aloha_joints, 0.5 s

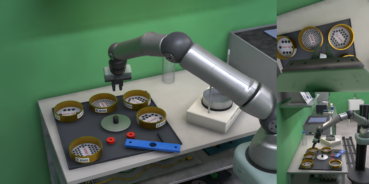R joints 40 57 -34 70 18 43 32, 365 -635 854, -7 -37 -93, -98 17 0, 18. Torso joints 466. Camera 820 860 1761, -30 -81 -51, -93 36 -2
[0.704, 0.989, -0.586, 1.220, 0.317, 0.743, 0.557, 0.16, 0.466]

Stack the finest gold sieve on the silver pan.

[0.771, 1.213, -0.488, 0.776, 0.293, 0.827, 0.434, 0.16, 0.466]
